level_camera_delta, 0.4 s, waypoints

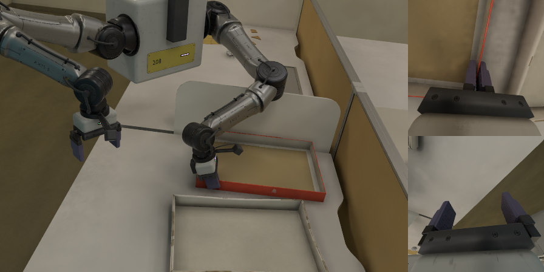R -220 626 898, 0 100 0, -73 0 -68, 94. L 102 814 1019, 35 94 -3, -7 0 -100, 6. Base. Camera 838, 5 53 84, 100 -9 0

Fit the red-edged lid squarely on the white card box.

R510505500499499496466 L502489496498500500494 B500500500
